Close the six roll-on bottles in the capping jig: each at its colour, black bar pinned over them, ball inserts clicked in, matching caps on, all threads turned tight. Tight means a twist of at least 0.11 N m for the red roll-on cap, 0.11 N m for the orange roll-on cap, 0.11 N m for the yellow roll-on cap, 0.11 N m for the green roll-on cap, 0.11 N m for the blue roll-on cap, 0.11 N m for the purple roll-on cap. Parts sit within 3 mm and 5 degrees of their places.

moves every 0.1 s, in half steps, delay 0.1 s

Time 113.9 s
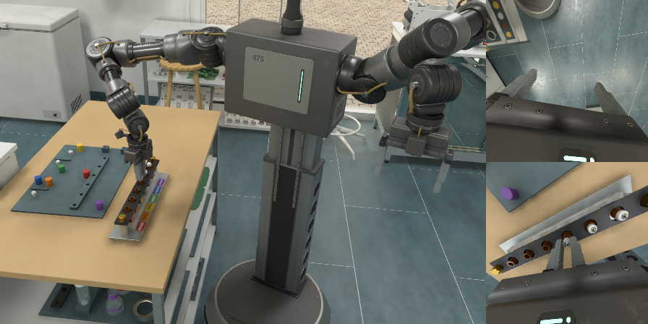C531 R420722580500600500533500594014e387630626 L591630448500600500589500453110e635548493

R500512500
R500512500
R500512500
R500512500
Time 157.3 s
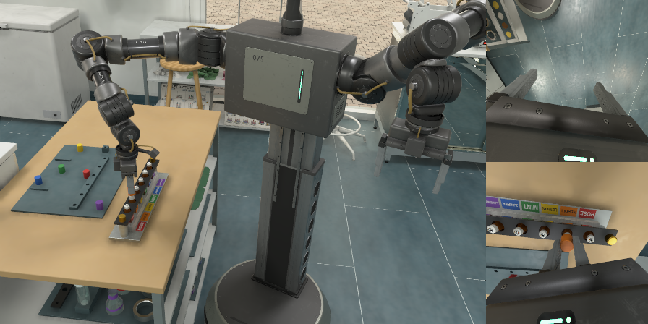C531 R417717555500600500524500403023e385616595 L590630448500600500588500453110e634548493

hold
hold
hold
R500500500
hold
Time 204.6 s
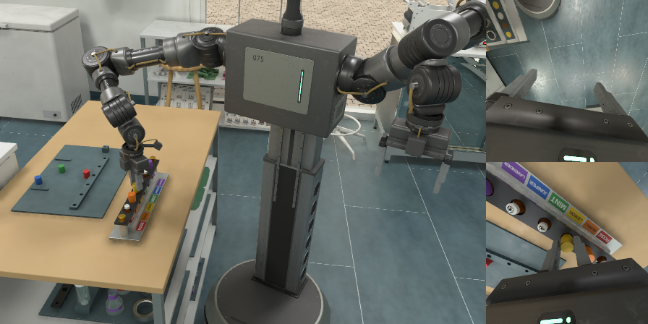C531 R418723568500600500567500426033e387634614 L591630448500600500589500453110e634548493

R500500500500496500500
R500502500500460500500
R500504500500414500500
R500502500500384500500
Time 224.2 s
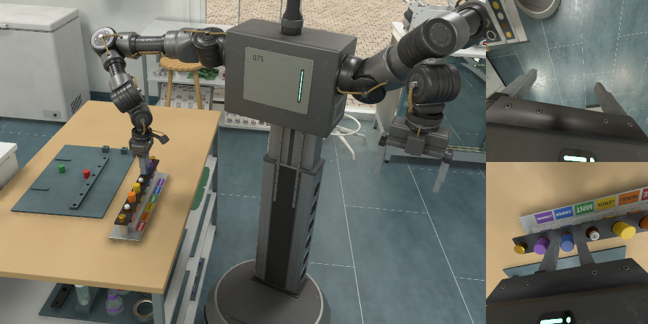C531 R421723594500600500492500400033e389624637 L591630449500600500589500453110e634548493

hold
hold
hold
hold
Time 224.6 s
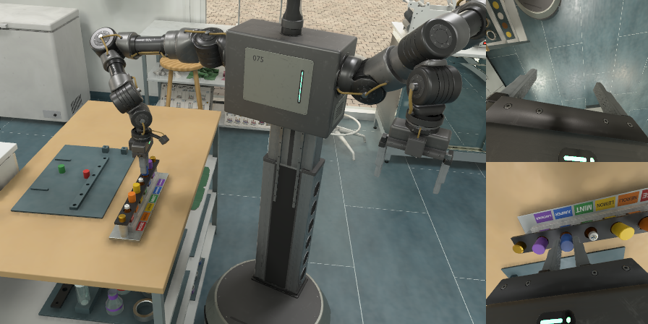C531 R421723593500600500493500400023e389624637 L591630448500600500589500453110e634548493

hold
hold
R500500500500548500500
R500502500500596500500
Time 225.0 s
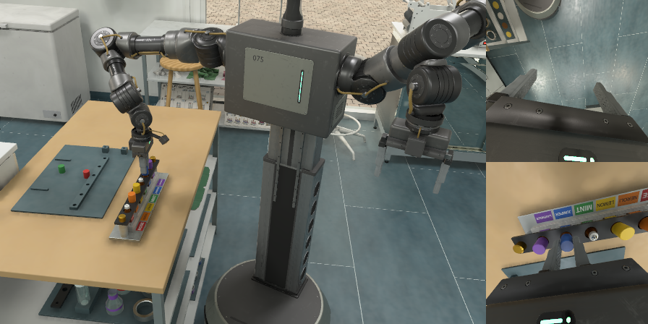C531 R421723593500600500491500400023e389624637 L591630448500600500589500453110e634548493

R500502500500622500500
R500502500500622500500e500498493
R500502500500624500500
R501502498500624500500
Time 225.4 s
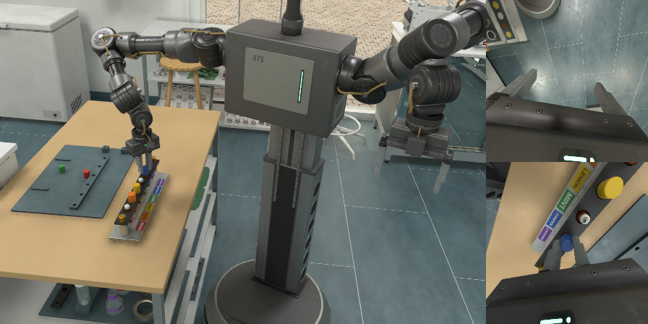C531 R421723593500600500420500441023e389624637 L591630448500600500589500453110e634548493

R501502498498622499500
R501502498498622499500
R501502498498624499500
R501502498498624499500
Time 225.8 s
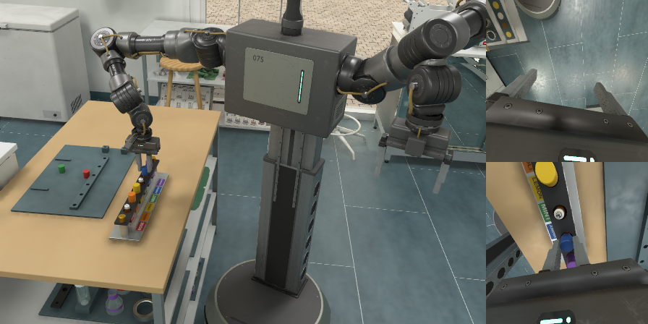C531 R421723593500600500403500523023e389624637 L591630448500600500589500453110e634548493

R501502498498622499500
R501502498498624499500e499494497
R501502498500624500500
R499502497500624500500
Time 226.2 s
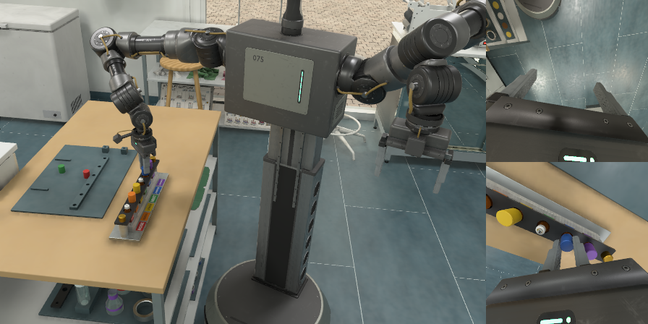C531 R421723594500600500454500589023e389624637 L591630448500600500589500453110e634548493

R499502497498624499500
R499502497498624499500
R499502497498624499500
R499502497499624502500
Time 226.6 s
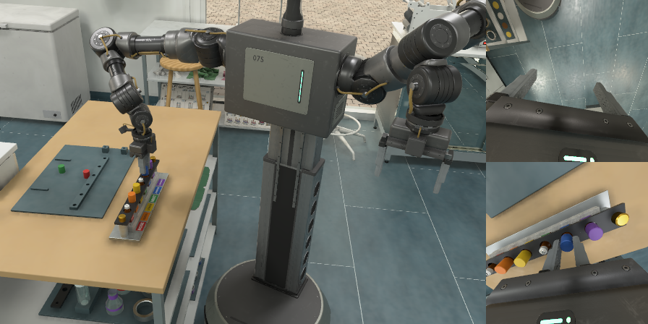C531 R421723594500600501538499592023e388624636 L591630448500600500589500453110e634548493

R499502497499622502500
R499502497499622502500
R499502497497622501500
R498502499497624501500e500494500
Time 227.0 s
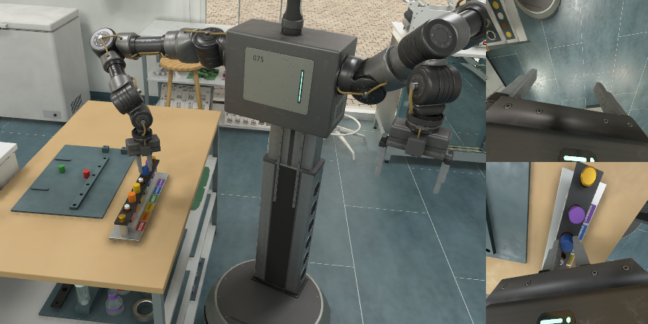C531 R421723593500600501595500531023e388624636 L591630448500600500589500453110e634548493

R498502499497624501500
R498502499500624500500
R498502499500624500500
R498502499500616500500
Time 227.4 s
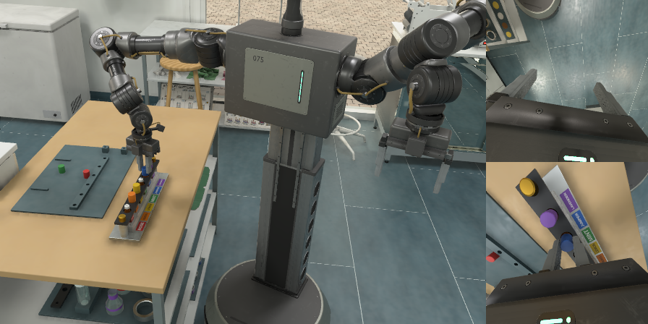C531 R421723593500600500585500447023e388624636 L591630448500600500589500453110e634548493

R500502500500574500500
R500502500499530502500
hold
R500502500500500500500
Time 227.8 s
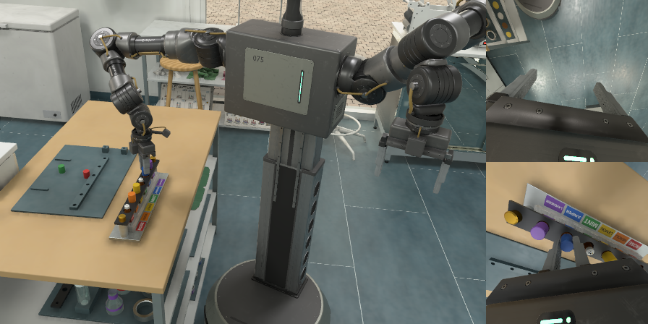C531 R421723593500600500554500416023e388624636 L591630448500600500589500453110e634548493

hold
hold
R498502499500498500510
R498502499500498500508
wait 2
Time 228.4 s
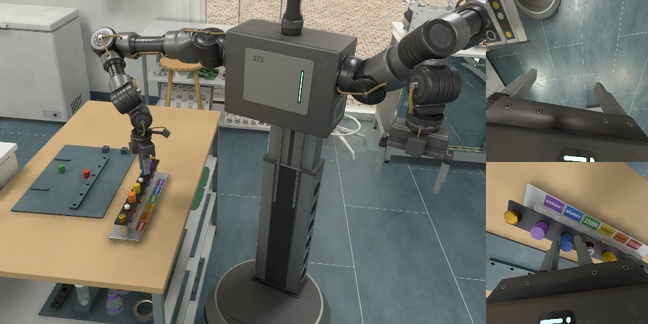C531 R421724593500600500554500416031e388624636 L591630448500600500589500453110e634548493

R500500500500474500500
R502500501500426500500
R502498501500390500500
R500498500500376500500
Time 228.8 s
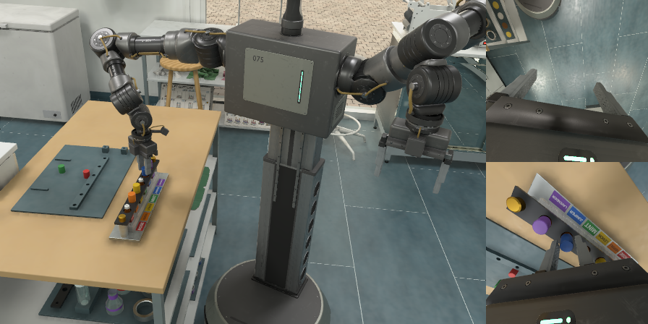C531 R421724593500600500578500437031e388624636 L591630448500600500589500453110e634548493

R500500500500374500500
R500502500500374500500e497494498
R500500500500374500500
R498498499500374500500
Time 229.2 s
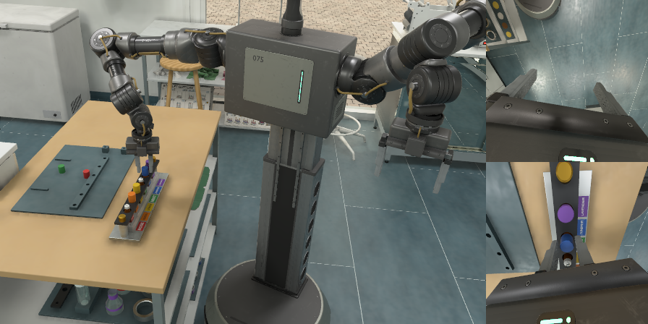C531 R421724593500600500598500521031e388624636 L591630448500600500589500453110e634548493

R500500500500374500500
R500500500500374500500
R500500500500374500500
R500500500500374500500
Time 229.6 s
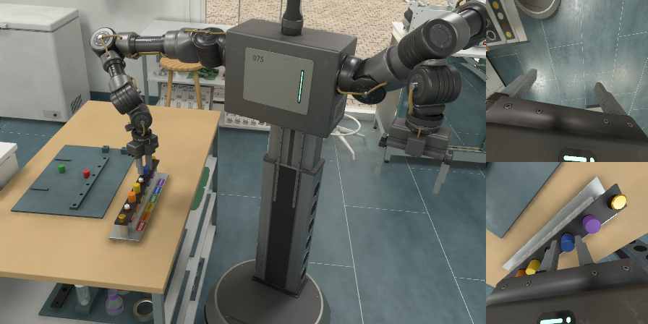C531 R421724593500600500546500589031e388624636 L591630448500600500589500453110e634548493

R502500501500374500500
R500500500500374500500
R500500500500372500500e499498497
R500500500500372500500
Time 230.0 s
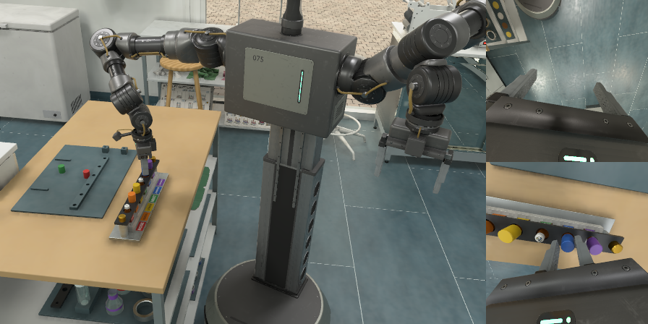C531 R421724593500600500460500592031e389625636 L591630448500600500589500453110e634548493

R500500500498400499483
R502500501500448500500
hold
hold
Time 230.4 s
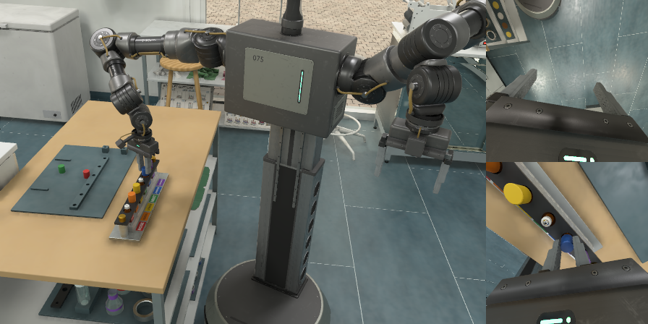C531 R421724593500600500417500556023e389624636 L591630448500600500589500453110e634548493

hold
hold
R500500500498526499500
R500500500498570499500
R500500500500604500500
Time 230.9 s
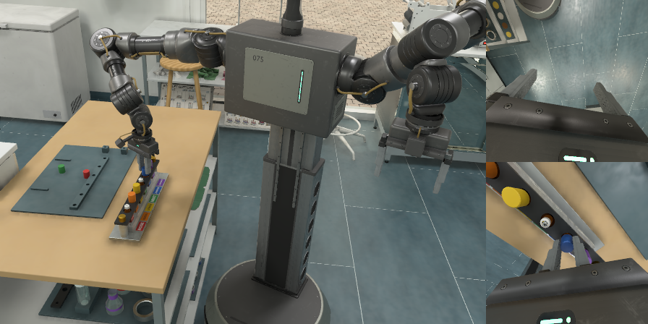C531 R421724593500600500425500566023e389624636 L591630448500600500589500453110e634548493

R501500498500618500500
R501500498500620500500e498496496
R501500498500620500500
R501500498500620500500
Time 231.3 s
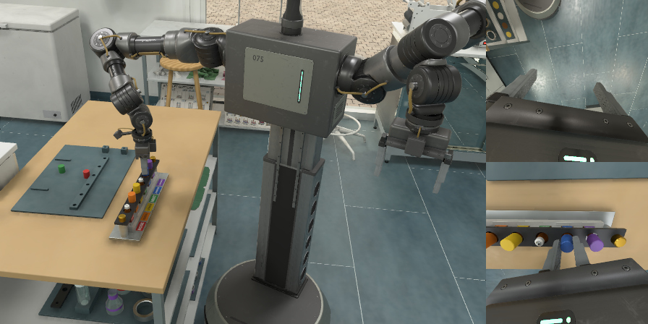C531 R421724593500600500496500600023e388624636 L591630448500600500589500453110e634548493

R501502498498622499500
R501502498498622499500
R501500498500620500500
R501500498500620500500
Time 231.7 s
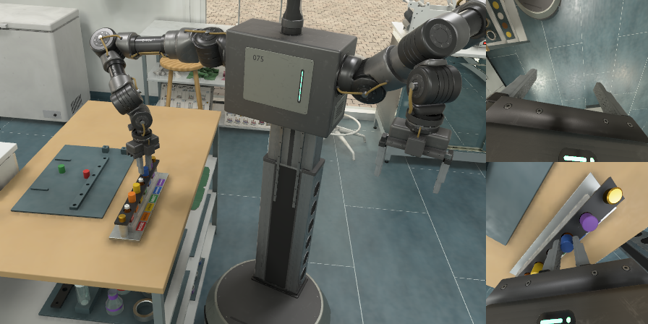C531 R421724594500600500573500569023e389624636 L591630448500600500589500453110e634548493

R499502497500620500500
R498502499497622501500e500492500
R498502499499622502500
R499500497499620502500
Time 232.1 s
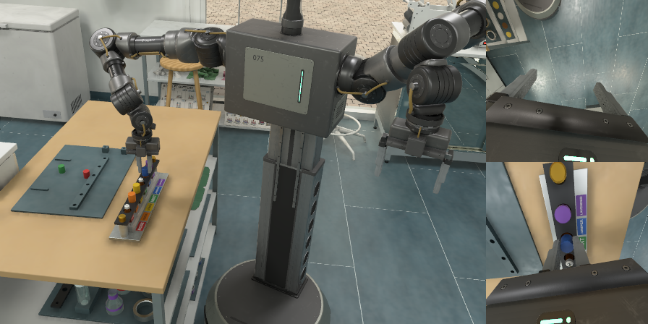C531 R421724594500600500600500491023e388624636 L591630448500600500589500453110e634548493

R501500498500620500500
R500502500498604499500
R500500500498576499500
R498500499497544501510
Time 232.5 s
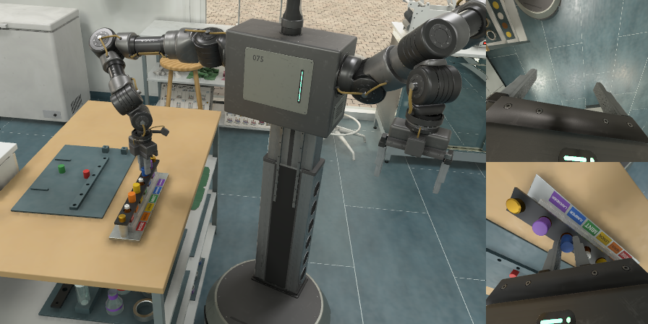C531 R421724593500600501565500424023e388624635 L591630448500600500589500453110e634548493

R499500497499518502508
R499500497500504500500
hold
hold
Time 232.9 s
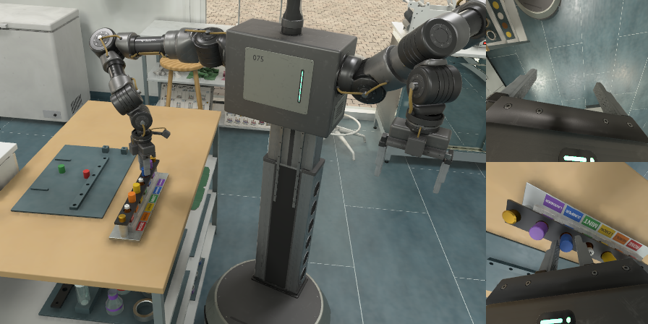C531 R421724593500600500555500416031e388624636 L591630448500600500589500453110e634548493

hold
R501500503500476500500
R501500503500430500500
R500500500500396500500
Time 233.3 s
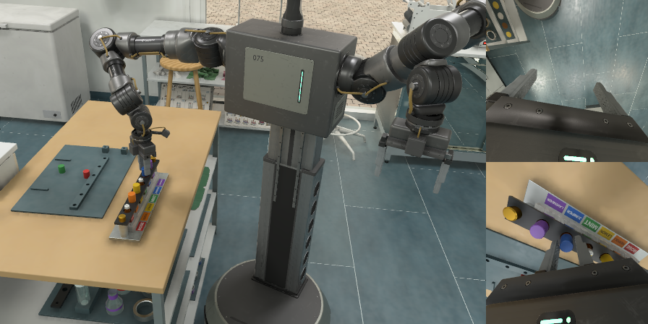C531 R421724593500600500564500423031e388624636 L591630448500600500589500453110e634548493

R500500500500382500500
R500500500500380500500
R500500500500380500500
R500500500500380500500
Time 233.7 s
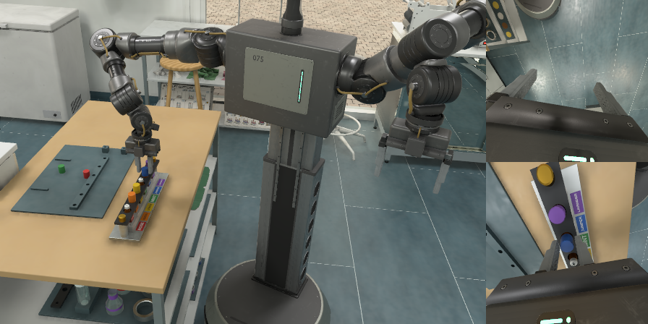C531 R421724593500600500600500495031e389624636 L591630448500600500589500453110e634548493

R500500500500380500500e498496496
R500500500500382500500
R501500498500382500500
R500500500500380500500
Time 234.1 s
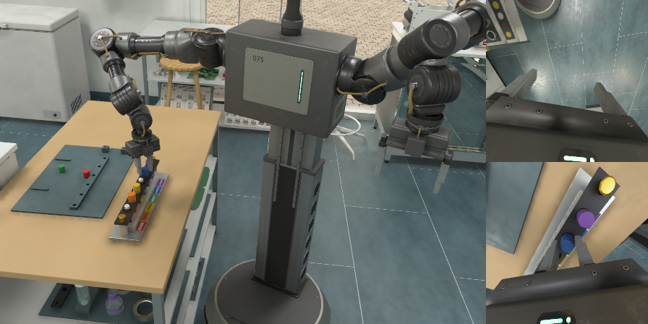C531 R421724593500600500571500571031e388624636 L591630448500600500588500453110e634548493

R500500500500380500500
R499500502500380500500
R500500500500380500500
R500500500500380500500
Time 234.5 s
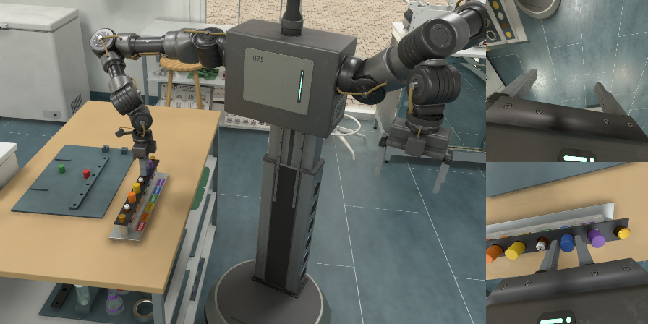C531 R421724593500600500494500600031e388625636 L591630448500600500589500453110e634548493

R500500500500380500500e498496499
R500500500500380500500
R500498500498380499500
R502500501500404500483
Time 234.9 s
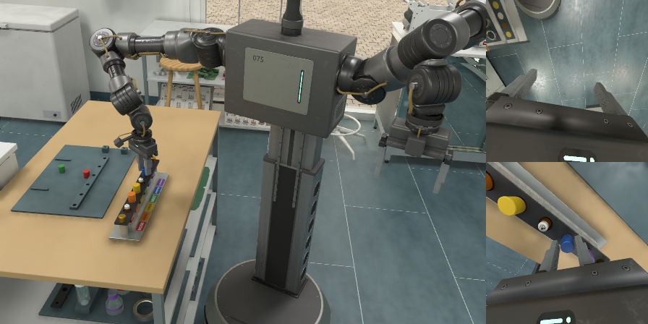C531 R421724593500600500421500562031e388624636 L591630448500600500589500453110e634548493

R500500500500450500500
hold
hold
R500500500500526500500
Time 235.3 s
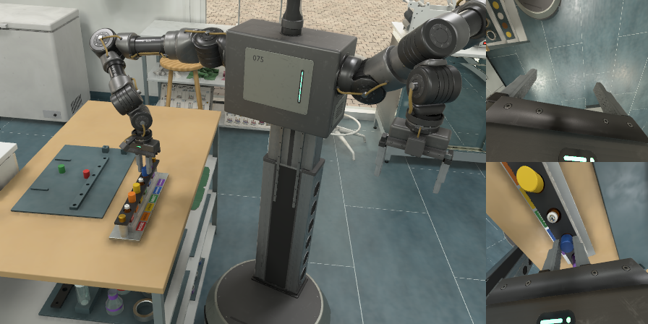C531 R421724593500600500406500533023e388625636 L591630448500600500589500453110e634548493

R500500500500572500500
R500500500500608500500
R500500500499622502500
R500500500499624502500e499496497
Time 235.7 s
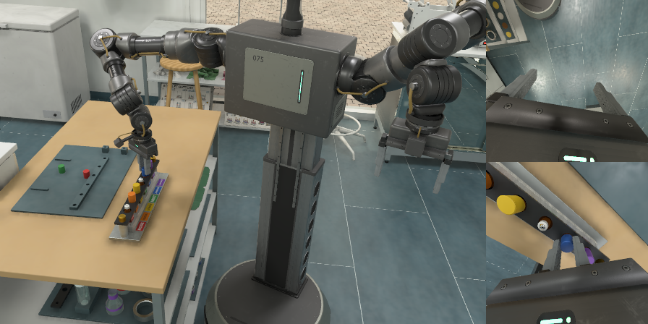C531 R421724593500600500436500577023e389625636 L591630448500600500589500453110e634548493

R500500500500624500500
R499502497500626500500
R501502498500624500500
R501500498500624500500
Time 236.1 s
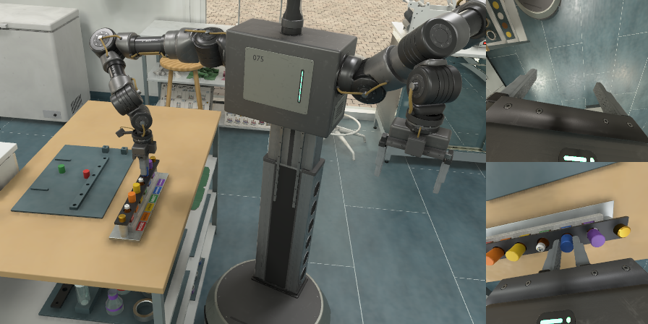C531 R421724593500600500518500598023e388624636 L591630448500600500589500453110e634548493

R500500500500624500500
R500502500500624500500
R501500498499624502500
R501500498499624502500e497496498
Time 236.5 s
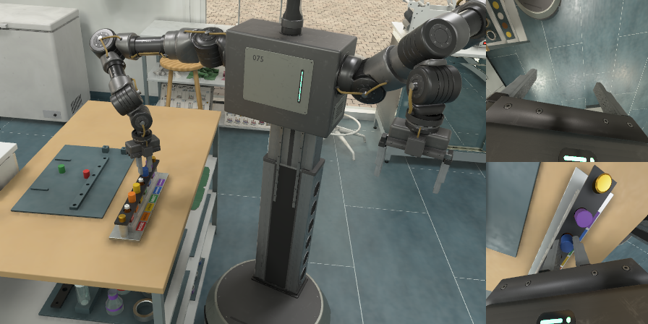C531 R421725593500600501587500549023e389625636 L591630448500600500589500453110e634548493

R501502498498624499500
R498500499498618499500
R500500500498602499500
R500500500500582500500
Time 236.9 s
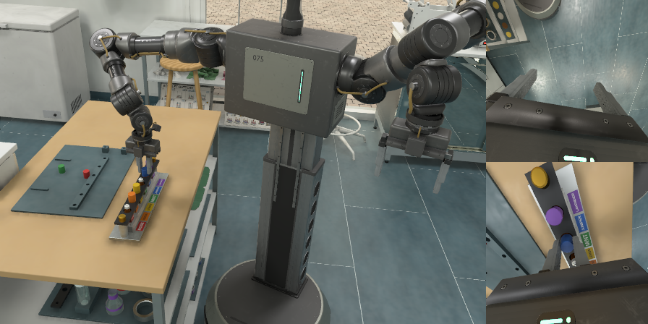C531 R421725593500600500595500468023e388624636 L591630448500600500589500453110e634548493

R501500498500560500500
R501500498500540500500
hold
hold
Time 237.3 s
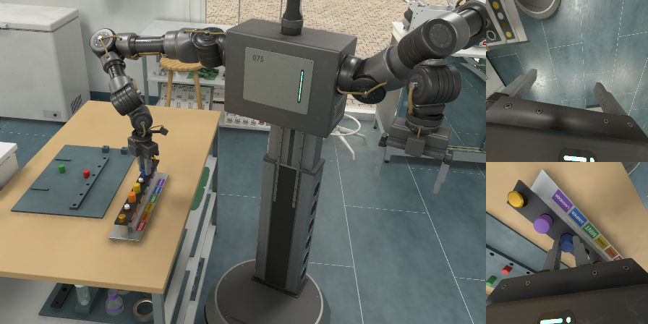C531 R421725593500600500577500436023e388625636 L591630448500600500589500453110e634548493

R500500500500502500500
hold
hold
R500500500500502500510
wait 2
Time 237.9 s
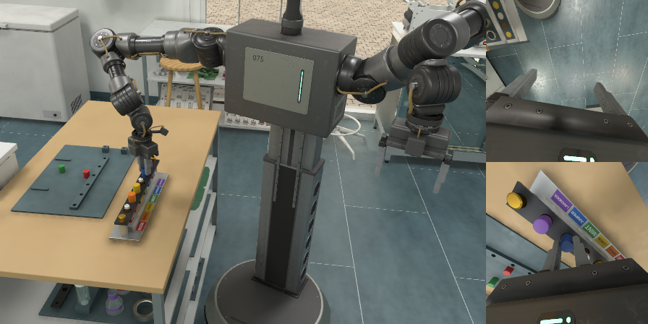C531 R421725593500600500576500435025e388625636 L591630448500600500589500453110e634548493

hold
R500498500
R500480500
R496464502500496500500
R474464508500484500500
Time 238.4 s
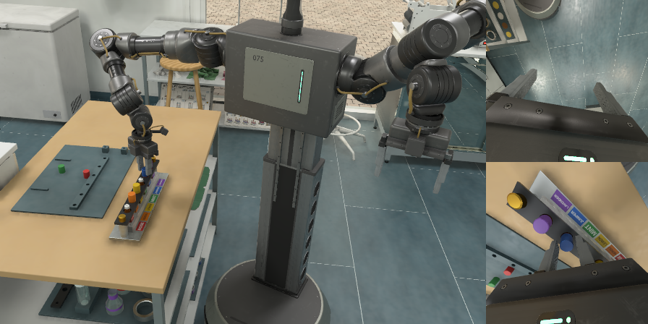C531 R421723593500600500576500434033e388624636 L591630448500600500589500453110e634548493

R447478517500468500504
R413498527500446500500
R390512534500428500500
R380520539500414500500
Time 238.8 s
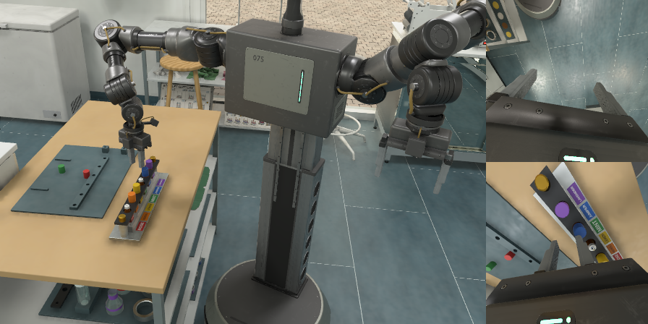C531 R411719596500600500588500452037e391619645 L591630448500600500589500453110e634548493

R379522536500406500500
R382522536500400500500
R383520534499396502500
R381520537499392502500
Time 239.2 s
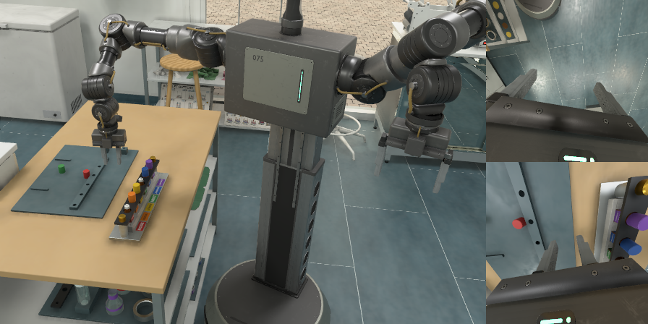C531 R387723604501600500599499514037e394616651 L591630448500600500589500453110e634548493

R378522538499390502500
R375524539499390502500
R373524539501394503500
R376526537501404503500e476532436
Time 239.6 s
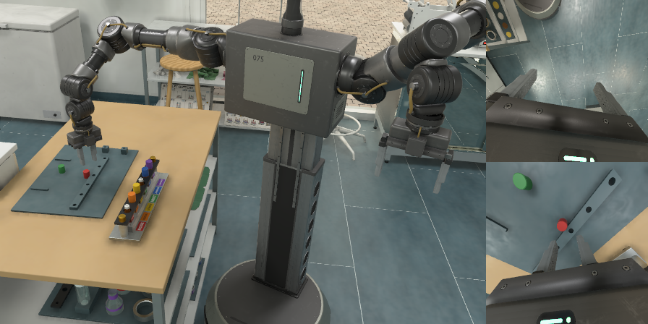C531 R362727612501600499562500578037e392618648 L591630448500600500589500453110e634548493

R384528532502416501500
R404524523501436503500
R437528518501458503500
R466522510501476503500
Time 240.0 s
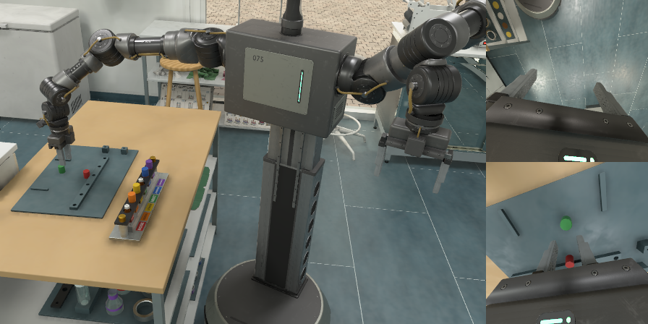C531 R339733618501600500509500600037e388626633 L590630448500600500589500453110e634548493

R488514504
hold
hold
hold
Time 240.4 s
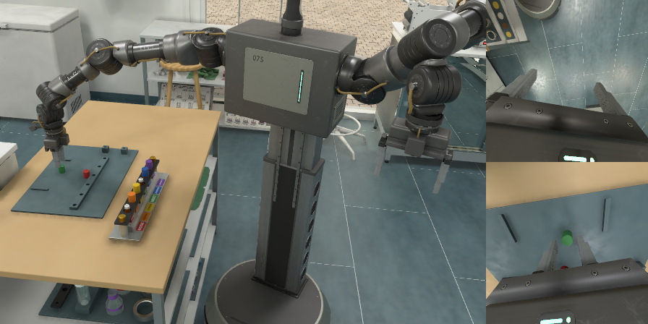C531 R334736620500600500498500600037e387630627 L591630448500600500589500453110e634548493

R500514500
R500526500
R500530500
R502524501
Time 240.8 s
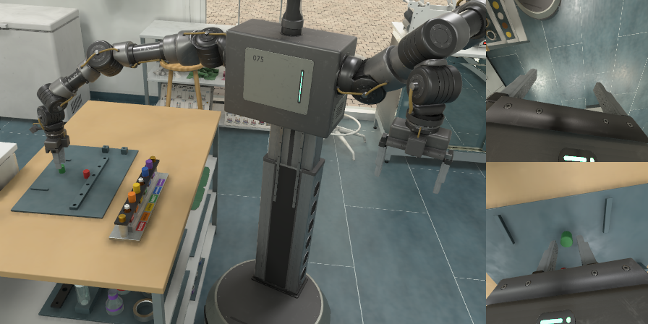C531 R334738620500600500498500600037e387632626 L591630448500600500589500453110e634548493

hold
R501504498
hold
R500500500501500498477
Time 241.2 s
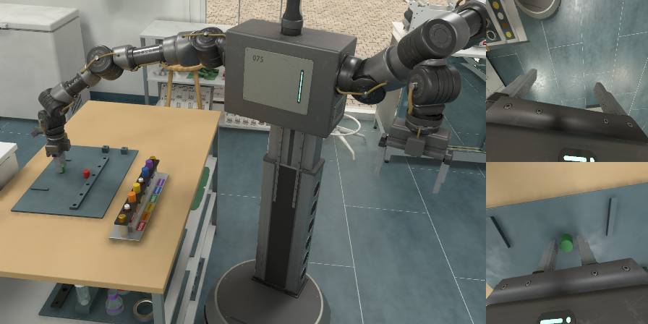C531 R335741620500600500498500600037e388635625 L591630448500600500589500453110e634548493

hold
hold
hold
hold
